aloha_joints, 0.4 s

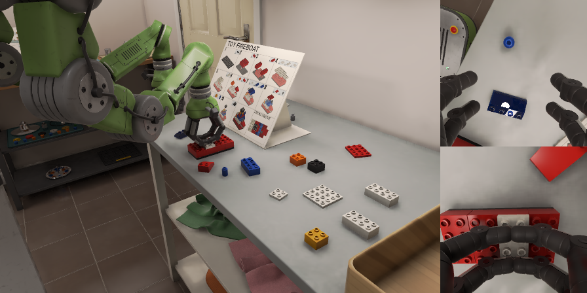R joints -23 -8 51 64 131 133 -10, 469 -31 31, 2 1 -100, -96 26 -2, 0, tips 18 -7 128, 18 4 128, -18 5 129, -18 -6 129. L joints -2 -10 60 61 123 144 -37, 498 183 76, 0 0 -100, 95 31 0, 78, tips 19 47 146, 18 -47 147, -18 -47 146, -18 47 147. Torso joints 711. Base. Camera -128 -745 469, 61 66 -44, 71 -70 -7
[-0.035, -0.178, 1.054, 1.059, 2.143, 2.520, -0.649, 0.62, 0.019, 0.047, 0.146, 0.018, -0.047, 0.147, -0.018, -0.047, 0.146, -0.018, 0.047, 0.147, -0.401, -0.147, 0.887, 1.114, 2.295, 2.314, -0.182, 0.00, 0.018, -0.007, 0.128, 0.018, 0.004, 0.128, -0.018, 0.005, 0.129, -0.018, -0.006, 0.129, 0.711, 0.000, 0.000, 0.000]

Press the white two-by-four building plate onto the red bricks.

[-0.034, -0.169, 1.053, 1.050, 2.142, 2.522, -0.651, 0.62, 0.019, 0.047, 0.146, 0.018, -0.047, 0.147, -0.018, -0.047, 0.146, -0.018, 0.046, 0.147, -0.457, -0.117, 0.843, 1.064, 2.221, 2.282, -0.128, 0.00, 0.018, -0.003, 0.127, 0.018, -0.004, 0.126, -0.018, -0.005, 0.126, -0.018, 0.003, 0.126, 0.710, 0.000, 0.000, 0.000]
